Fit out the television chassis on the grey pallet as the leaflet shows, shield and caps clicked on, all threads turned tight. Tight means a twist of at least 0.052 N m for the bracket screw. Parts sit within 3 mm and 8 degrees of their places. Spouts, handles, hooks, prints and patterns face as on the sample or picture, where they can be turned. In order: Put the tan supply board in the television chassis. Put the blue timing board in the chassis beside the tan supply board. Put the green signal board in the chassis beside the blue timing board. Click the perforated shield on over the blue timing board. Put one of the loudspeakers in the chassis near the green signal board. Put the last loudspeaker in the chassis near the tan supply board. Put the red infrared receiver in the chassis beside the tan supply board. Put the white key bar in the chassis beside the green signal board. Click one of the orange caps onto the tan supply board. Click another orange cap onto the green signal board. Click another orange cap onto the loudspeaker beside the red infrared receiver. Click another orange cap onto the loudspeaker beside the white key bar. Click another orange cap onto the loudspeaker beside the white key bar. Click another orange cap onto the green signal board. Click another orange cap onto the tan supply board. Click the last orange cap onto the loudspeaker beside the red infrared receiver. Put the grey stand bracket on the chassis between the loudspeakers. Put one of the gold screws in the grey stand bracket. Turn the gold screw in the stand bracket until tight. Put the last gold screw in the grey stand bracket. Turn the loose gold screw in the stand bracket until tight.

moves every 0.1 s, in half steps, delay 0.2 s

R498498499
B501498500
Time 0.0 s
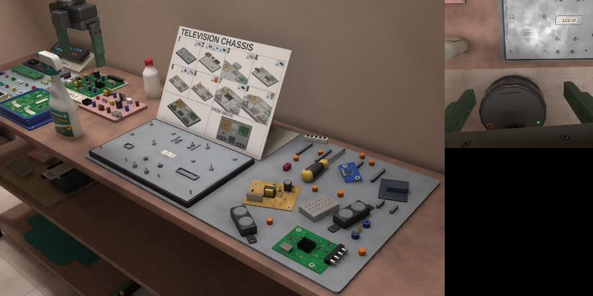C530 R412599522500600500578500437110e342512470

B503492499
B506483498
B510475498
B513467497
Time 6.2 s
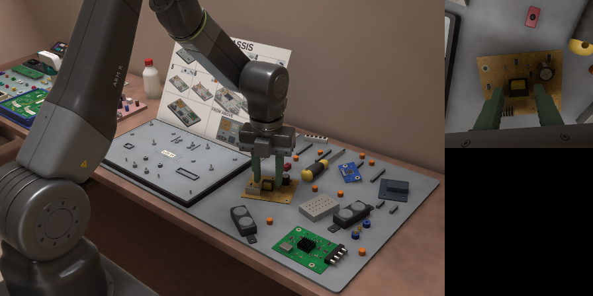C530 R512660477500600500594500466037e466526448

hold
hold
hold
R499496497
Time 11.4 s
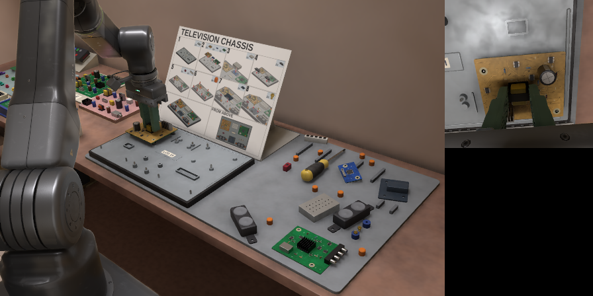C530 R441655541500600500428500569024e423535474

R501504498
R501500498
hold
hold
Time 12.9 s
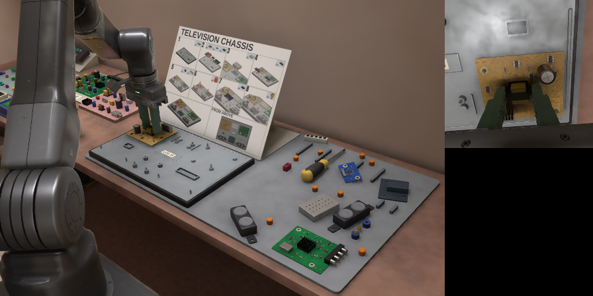C530 R441655541500600500428500569031e423535474

R579474443501540504500
R595488432501556504500
R603496428503562505500
R601498427503566505500
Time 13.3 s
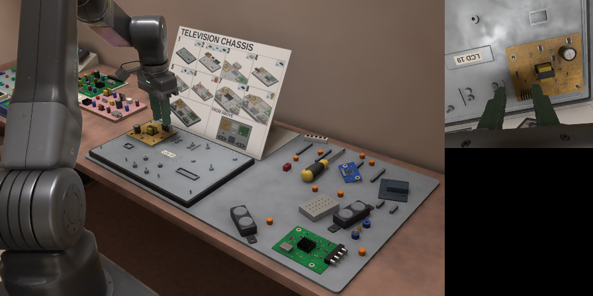C530 R450648535499600501436499577031e429528467

R602498430503566505500
R603498428504566506500
R603498428505566504500
R602498430506566502500
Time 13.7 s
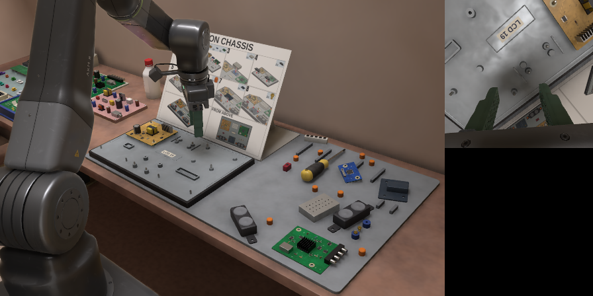C530 R475647518495600504486495599049e442524459

R602498430506566502500
R604498430506566502500
R606498431506566502500
R607500433504566499500
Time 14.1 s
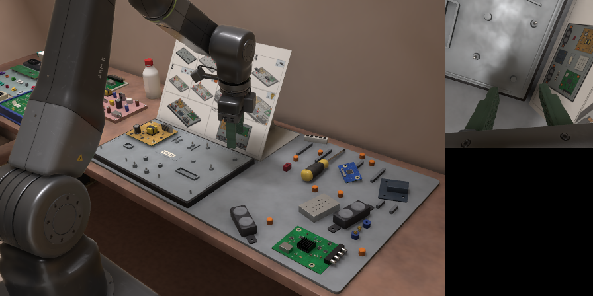C530 R498647503496599512537491593049e454522450

R611502441505566497500
R616504453505566497500
R622510467505568497500
R623514485506566496500
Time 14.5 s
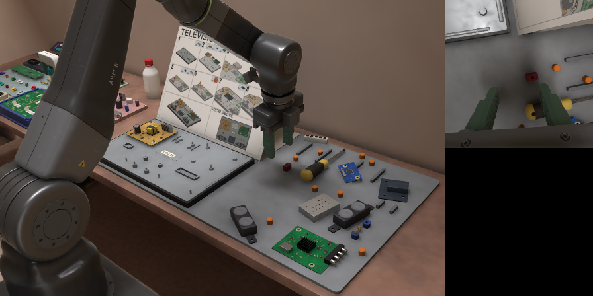C530 R522647488503599517578487562049e466523443

R613516494504556495500
R594518501504544495500
R560520502503524497500
R531520502501508498500
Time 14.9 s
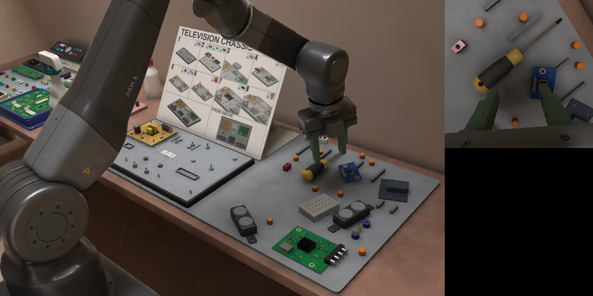C530 R549650484513598517597484518049e479531443

hold
R500502500
R497498501
hold
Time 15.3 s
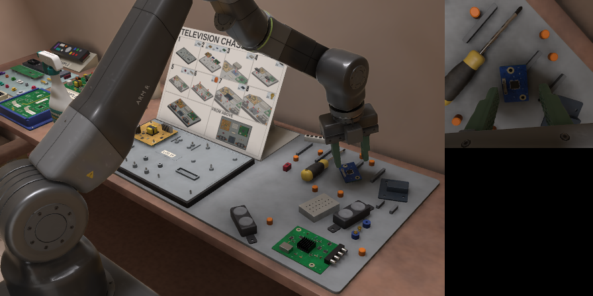C530 R558654484516597516598483506049e484537445

hold
hold
R497498501
R496498501
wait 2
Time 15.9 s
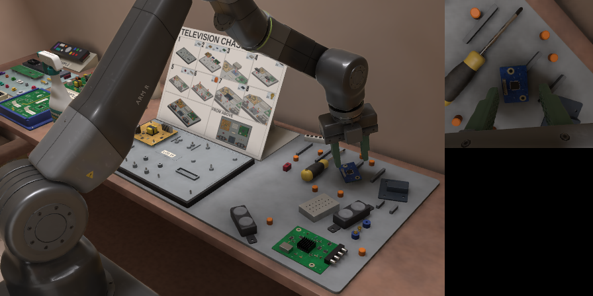C530 R558654484516597516598483507049e484537445

R500500500
R499510502
R497520501
R497524501
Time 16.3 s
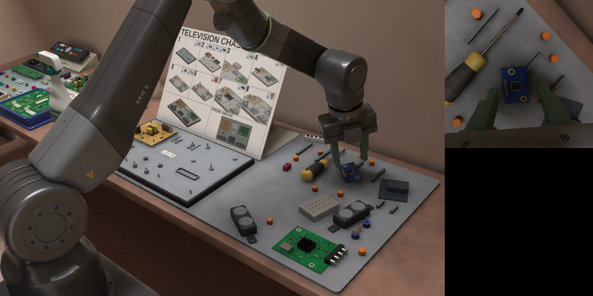C530 R558655484516597516598483507049e484537445

R498526499
R498522499
R498514499
R498506499
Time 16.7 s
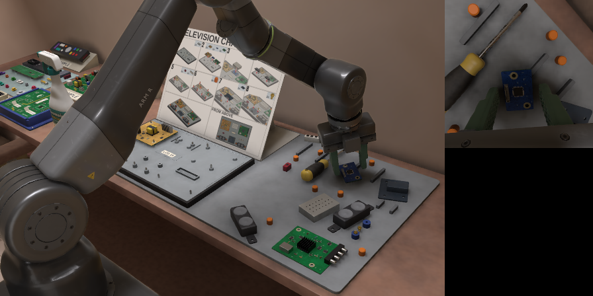C530 R558661485516597516598483507049e486540447

hold
R498498499500500500483
hold
hold
hold
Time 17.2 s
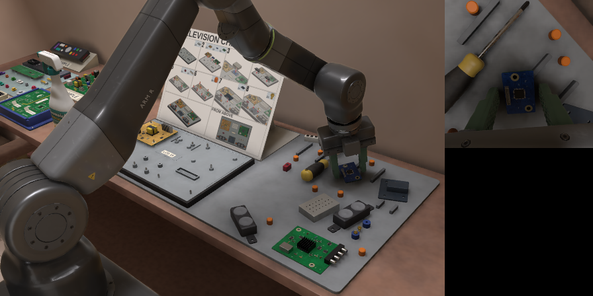C530 R558662485516597516598483507049e487541447

hold
hold
R500498500500500500494
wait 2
R498482499
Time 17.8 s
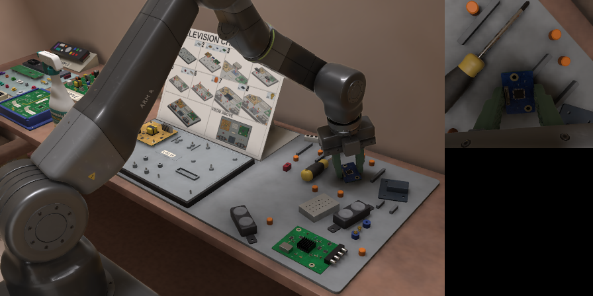C530 R558662485516597516598483507036e487541448

R494464498
R473454491500506500500
R448458485500516500500
R426468481497532501500
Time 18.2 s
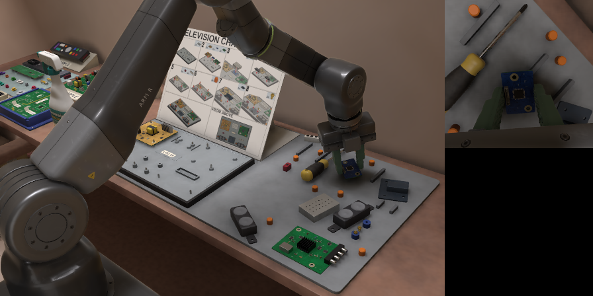C530 R558658485516597516598483507036e485539446

R415482477496548505500
R410492480496558505500
R406496485498562506500
R404498497498564506500
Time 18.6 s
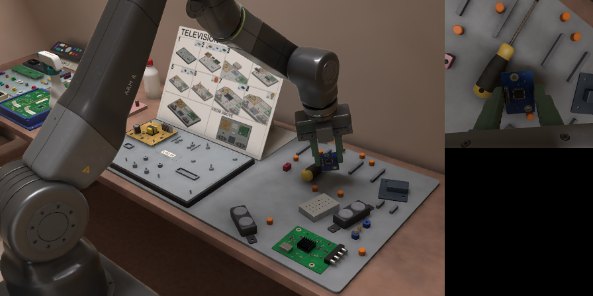C530 R543652481518598511597484483036e475529444

R408498511498566508500
R412498526499566508500
R416498538502564507500
R422498548502564507500
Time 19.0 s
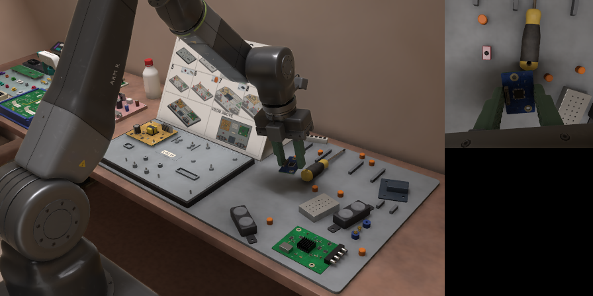C530 R523651480516599501579487440036e463523446

R425498558502564507500
R426500560503564505500
R428500561505566506500
R429498559506566506500
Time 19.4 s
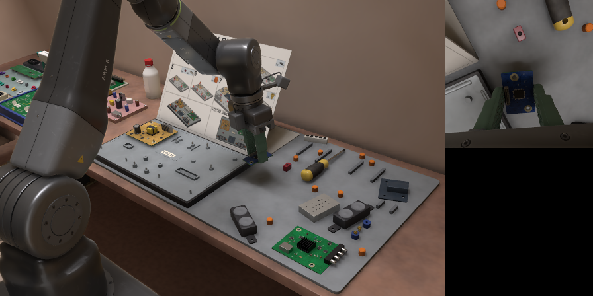C530 R505651491510599495542491410036e455523452

R428498561507564504500
R428498561505564504500
R430500562505564504500
R430500562507564504500
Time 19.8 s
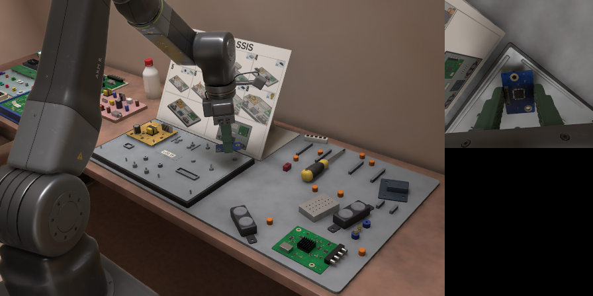C530 R491651503505600494500494400036e447525458

R431498560508562502500
R433500558506554500500
R439506552504542499500
R457512537504524501500
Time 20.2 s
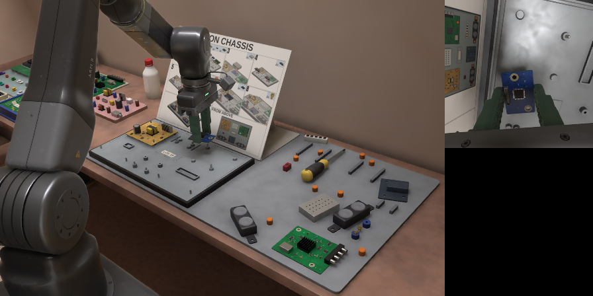C530 R473651518500600498448498415036e440527463

R477514518502510501500
R492508506
hold
hold
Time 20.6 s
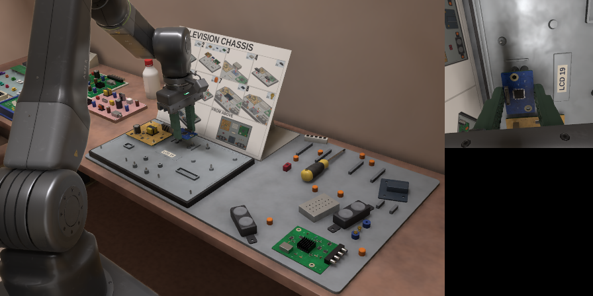C530 R464654527500600500431500428036e435530468

hold
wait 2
R503498497
hold
R501498496
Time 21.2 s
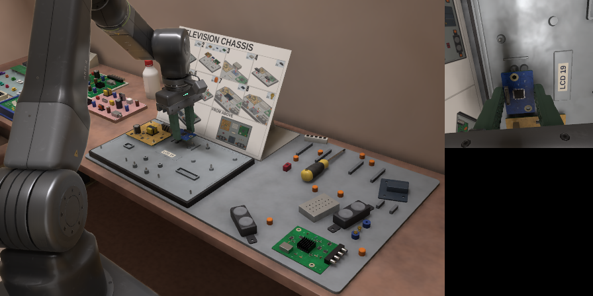C530 R463654527500600500431500428036e435530468

hold
hold
R501500498
R501504498
R501508498
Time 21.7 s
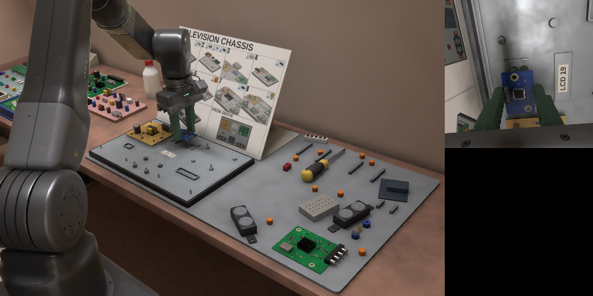C530 R464654527500600500431500428036e435530468

R501508498
R501508498
R499510497
R499510497
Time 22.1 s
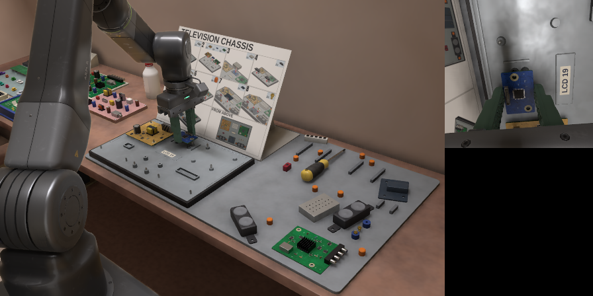C530 R464656527500600500431500428036e435531469

R501508498
R501508498
hold
hold
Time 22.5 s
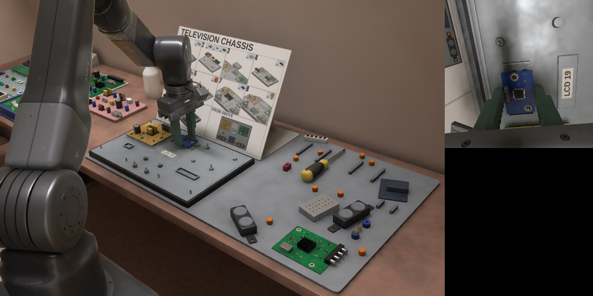C530 R464658527500600500431500428036e436532470

R501500498500500500510
R501500498500500500507
hold
hold
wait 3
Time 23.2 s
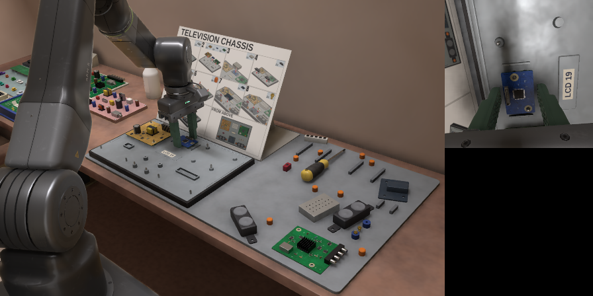C530 R464659527500600500431500428044e436533471

R499486497
R499470496
R510460482502498501500
R523458461502492501494
